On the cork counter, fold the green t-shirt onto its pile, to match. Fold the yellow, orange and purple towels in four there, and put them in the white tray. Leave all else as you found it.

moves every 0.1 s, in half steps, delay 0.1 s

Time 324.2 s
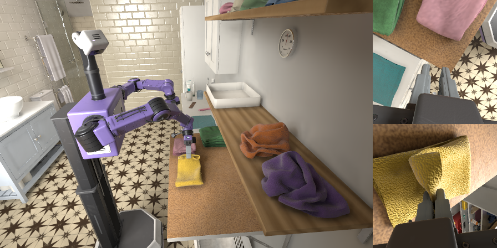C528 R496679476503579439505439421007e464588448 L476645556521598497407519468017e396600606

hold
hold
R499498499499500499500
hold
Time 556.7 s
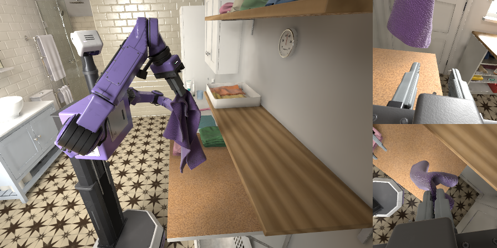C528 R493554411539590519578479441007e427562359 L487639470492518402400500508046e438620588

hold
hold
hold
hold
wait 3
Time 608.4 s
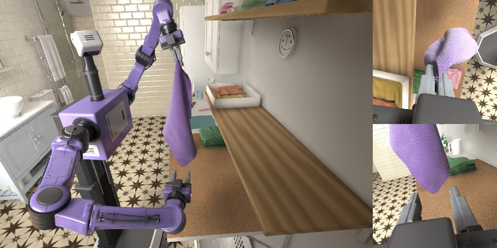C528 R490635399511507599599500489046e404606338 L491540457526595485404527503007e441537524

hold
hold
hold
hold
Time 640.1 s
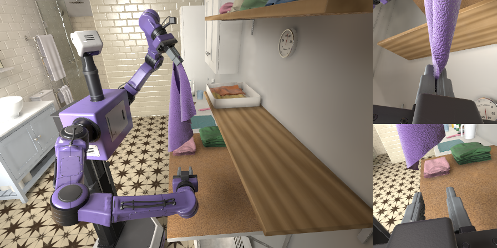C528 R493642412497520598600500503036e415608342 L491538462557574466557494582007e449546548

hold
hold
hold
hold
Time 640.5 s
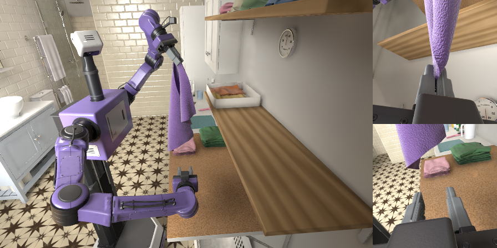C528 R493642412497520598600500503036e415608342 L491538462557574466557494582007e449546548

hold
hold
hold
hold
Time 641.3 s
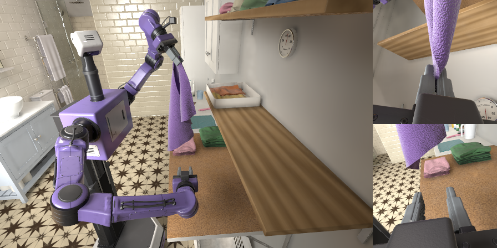C528 R493642412497520598600500503036e415608342 L491538462557574466557494582007e449546548

hold
hold
hold
hold
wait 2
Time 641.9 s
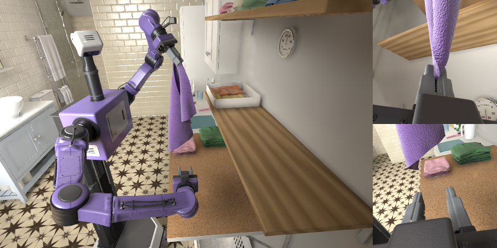C528 R493642412497520598600500503036e415608342 L491538462557574466557494582007e449546548

hold
hold
hold
hold
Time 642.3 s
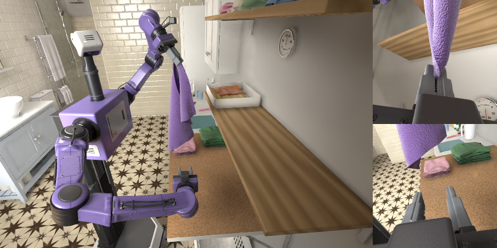C528 R493642412497520598600500503036e415608342 L491538462557574466557494582007e449546548

hold
hold
hold
hold
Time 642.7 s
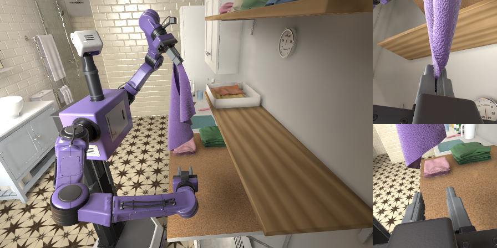C528 R493642412497520598600500503036e415608342 L491538462557574466557494582007e449546548

hold
hold
hold
hold
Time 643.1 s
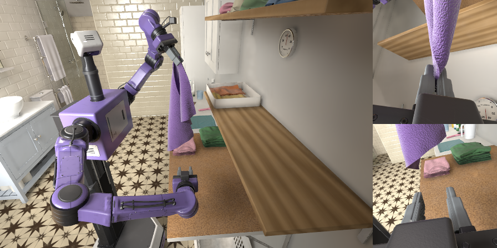C528 R493642412497520598600500503036e415608342 L491538462557574466557494582007e449546548

hold
hold
hold
L500500500501508499500
L500500500504514496500
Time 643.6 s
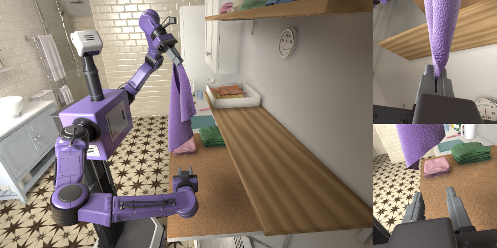C528 R493642412497520598600500503036e415608342 L491538462557574466557494582007e449546548

L499500501506522495500
L499498501507526493500
L499498501509530492500
L499498501509530492500
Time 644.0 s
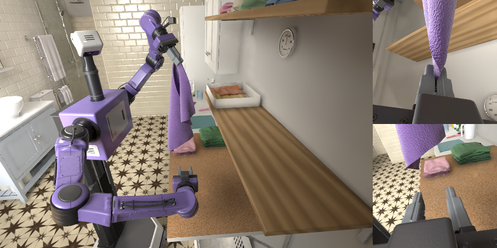C528 R493642412497520598600500503036e415608342 L491538462555574461567489573007e449547550

L499500501509532492500
L499500501509532492500
L497500503509532492500
L498498504509530492500
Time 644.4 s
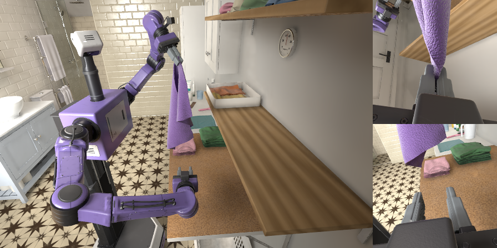C528 R493642412497520598600500503036e415608342 L491538462550574455579481558007e450549552

L498498504509530492500
L497500503509530492500
L497500503509532492500
L499500501508532490500
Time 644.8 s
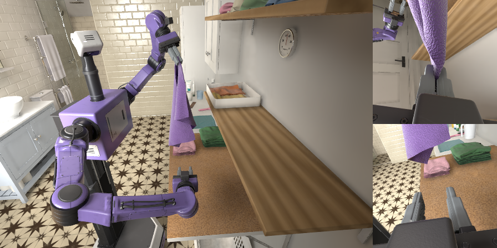C528 R493642412497521598600500503036e415608342 L490538463545574450588473539007e451551553

L499500501508532490500
L499500501508530490500
L497500503508530490500
L497498503508530490500
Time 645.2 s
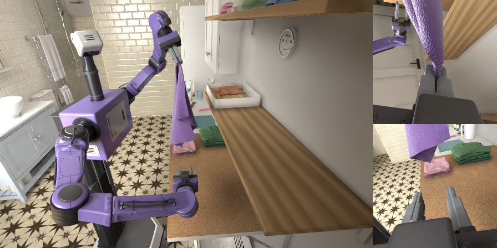C528 R493642412497521598600500503036e415608342 L490538463539574446592467522007e452552554

L497498503506530489500
L500500503506530489500
L500500503505530488500
L500500503505530488500
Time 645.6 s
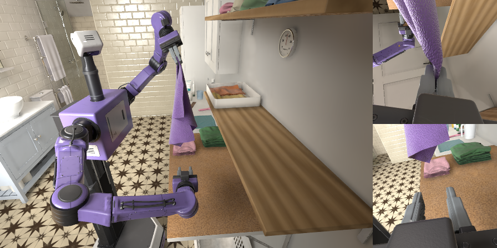C528 R493642412497520598600500503036e415608342 L490538464534574442592461504007e453553555

L499498501505530488500
L499500501506530489500
L499500501506530489500
L499500501506532489500
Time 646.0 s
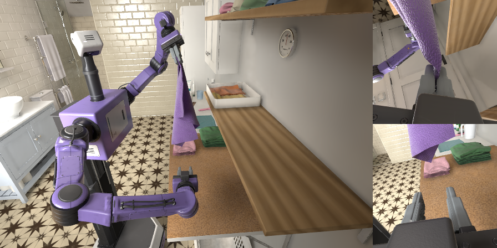C528 R493642412497521598600500503036e415608342 L490538464528574439588454485007e454555555

L499500501505532488500
L497500503505530488500
L497500503505530488500
L498498504503530489500
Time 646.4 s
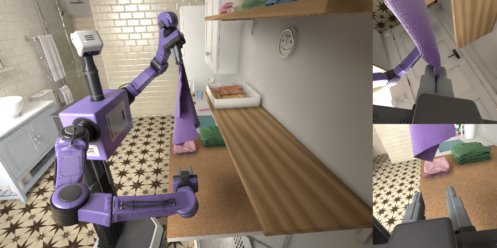C528 R493642412497520598600500503036e415608342 L489538464521574436578448466007e454556555

L499500501505526490500
L499500501505520493500
hold
L499498501500506497500
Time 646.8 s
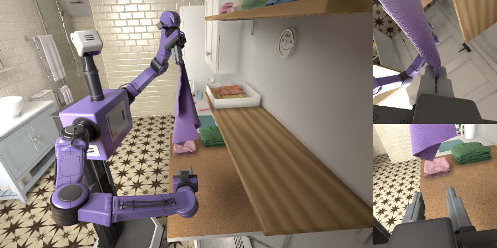C528 R493642412497521598600500503036e415608342 L489538465516575435571446455006e455556554

hold
hold
hold
hold
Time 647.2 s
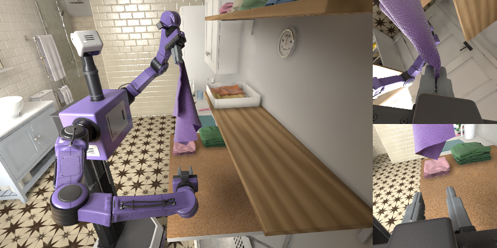C528 R493642412497521598600500503036e415608342 L489538465516574435569445454006e455556554

hold
hold
L500500500
hold
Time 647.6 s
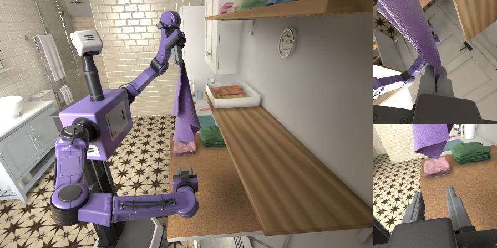C528 R493642412497520598600500503036e415608342 L489538465516574435570445454006e455556554

hold
hold
hold
hold
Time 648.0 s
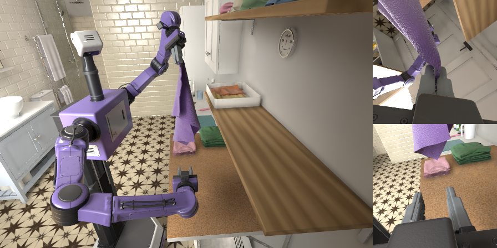C528 R493642412497520598600500503036e415608342 L489538465516574435570445454006e455556554

hold
hold
hold
hold
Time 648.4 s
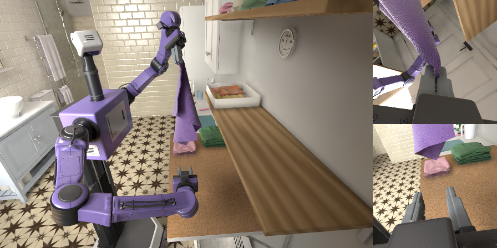C528 R493642412497521598600500503036e415608342 L489538465516574435570445454006e455556554

hold
hold
hold
hold
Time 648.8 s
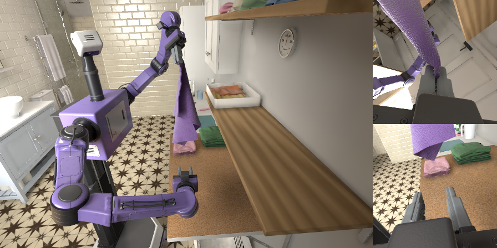C528 R493642412497520598600500503036e415608342 L489538465516574435570445454006e455556554

hold
hold
hold
hold
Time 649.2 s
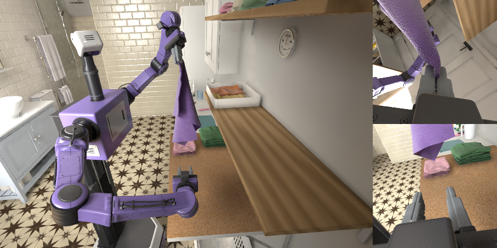C528 R493642412497520598600500503036e415608342 L489538465516574435570445454006e455556554

hold
hold
hold
hold
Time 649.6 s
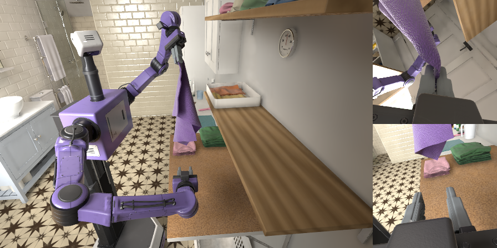C528 R493642412497520598600500503036e415608342 L489538465516574435570445454006e455556554

hold
hold
hold
hold
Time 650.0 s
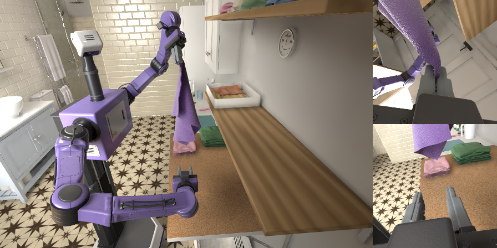C528 R493642412497520598600500503036e415608342 L489538465516574435570445454006e455556554

hold
hold
hold
hold
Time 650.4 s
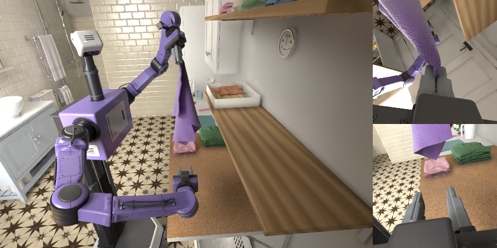C528 R493642412497520598600500503036e415608342 L489538465516574435570445454006e455556554

hold
hold
hold
hold
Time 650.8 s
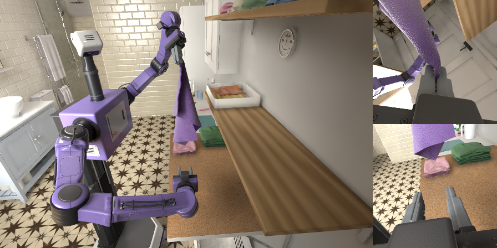C528 R493642412497520598600500503036e415608342 L489538465516574435570445454006e455556554

hold
hold
hold
hold
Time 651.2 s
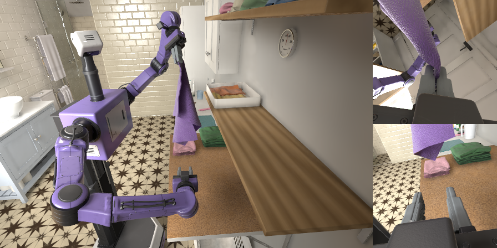C528 R493642412497520598600500503036e415608342 L489538465516574435570445454006e455556554

hold
hold
hold
hold
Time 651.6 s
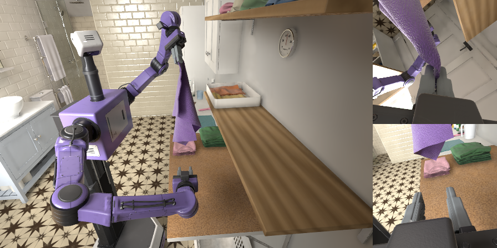C528 R493642412497520598600500503036e415608342 L489538465516574435570445454006e455556554

hold
hold
hold
L497500500501496504500
L497500500501492510500
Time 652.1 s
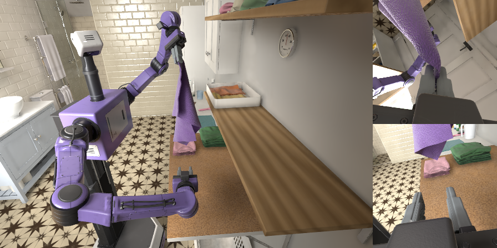C528 R493642412497520598600500503036e415608342 L489538465516574435570445454006e455556554

L494500500500488518500
L493500498500486524500
L490500498500484527500
L492500497500482527500
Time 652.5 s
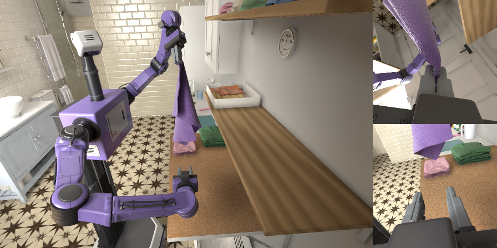C528 R493642412497520598600500503036e415608342 L489538464513576436577452458006e455555553

L490500498500482527500
L490500498500482527500
L490500498500482527500
L492500497500482527500
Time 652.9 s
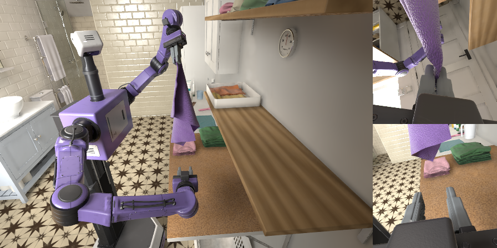C528 R493642412497520598600500503036e415608342 L487538464507577437588466468006e455554551

L492500497499484525500
L492500497499484525500
L490500498500484527500
L490500498500482527500
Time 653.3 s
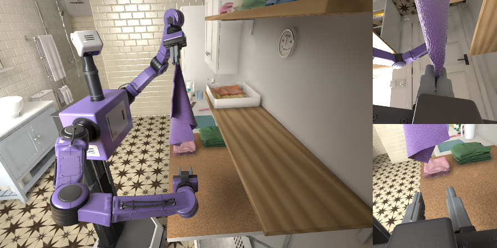C528 R493642412497520598600500503036e415608342 L485538463501578437595480477006e455554550

L490500498500482527500
L490498498500482527500
L492498497500484527500
L492498497500484527500
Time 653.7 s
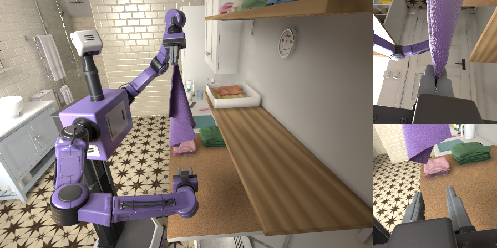C528 R493642412497520598600500503036e415608342 L484538463495577437599497488006e456554549

L492500497500484527500
L492500497500482527500
L492500497499482525500
L492498497499484525500
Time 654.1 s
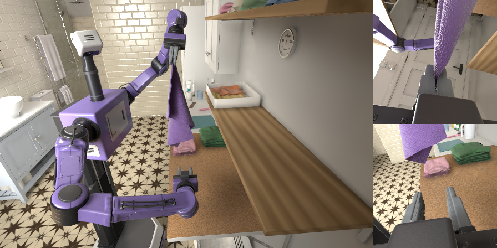C528 R493642412497520598600500503036e415608342 L482538462489576436599514499006e457555548

L492498497499486523500
L493498498500488518500
hold
hold
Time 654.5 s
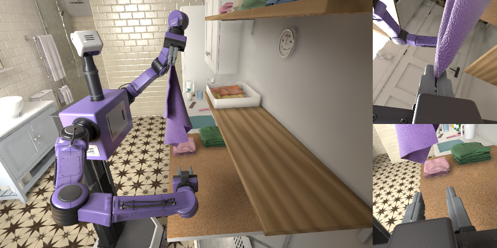C528 R493642412497521598600500503036e415608342 L481538462485574434596527508006e457556548

hold
hold
hold
hold
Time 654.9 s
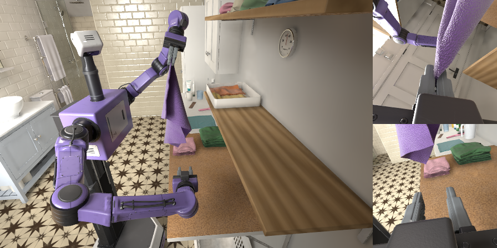C528 R493642412497520598600500503036e415608342 L481538462484573434595529509007e458556548

hold
hold
hold
hold
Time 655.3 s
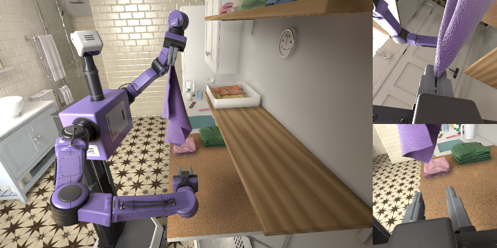C528 R493642412497520598600500503036e415608342 L481538462484573434595529509007e458556548

hold
hold
hold
hold
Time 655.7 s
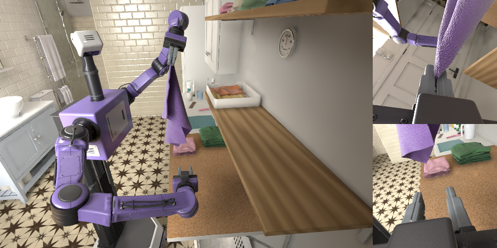C528 R493642412497520598600500503036e415608342 L481538462484573434595529509007e458556548

hold
hold
hold
hold
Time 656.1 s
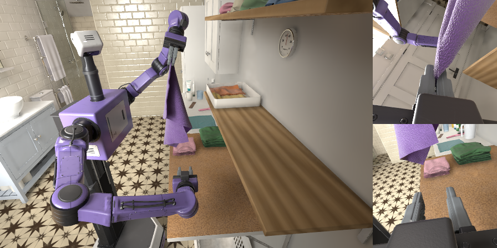C528 R493642412497520598600500503036e415608342 L481538462484573434595529509006e458556548

hold
hold
hold
hold
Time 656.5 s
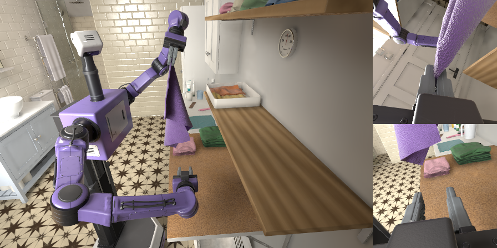C528 R493642412497520598600500503036e415608342 L481538462484573434595529509006e458556548

hold
hold
hold
hold
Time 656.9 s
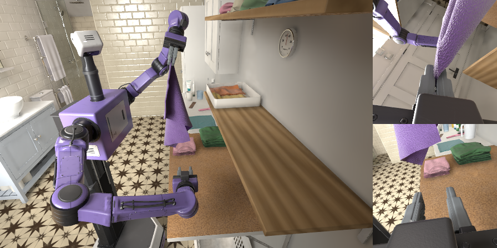C528 R493642412497520598600500503036e415608342 L481538462484573434595529509006e458556548

hold
hold
hold
hold
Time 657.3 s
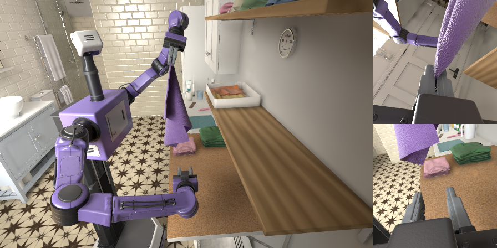C528 R493642412497520598600500503036e415608342 L481538462484573434595529509006e458556548

hold
hold
hold
hold
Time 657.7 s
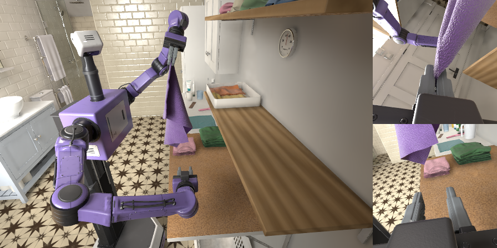C528 R493642412497520598600500503036e415608342 L481538462484573434595529509007e458556548

hold
L501500501500504494500
L501500501502510487500
L503502503505516479500
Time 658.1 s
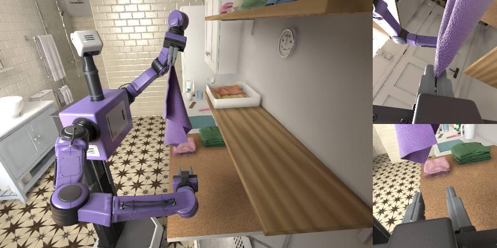C528 R493642412497520598600500503036e415608342 L481538462485574434596527508007e457556548

L503502503507520472500
L506502503507522466500
L507502505509522465500
L507500505509522465500
